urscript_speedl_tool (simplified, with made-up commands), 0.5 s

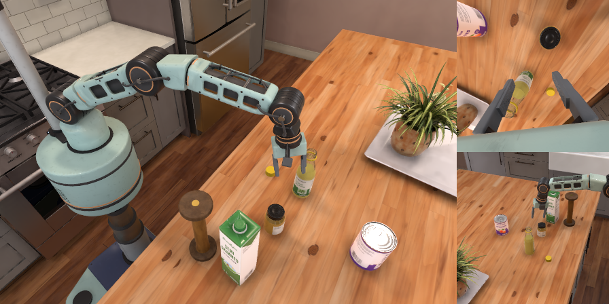R 171 641 555, 16 99 -4, -99 16 -1, 65. Camera 858, -1 71 71, 100 2 0

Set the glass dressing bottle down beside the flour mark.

speedl(in_tool([-0.098, -0.128, -0.060, 0.16, 0.22, -1.89]), a=5)
rq_move(49)
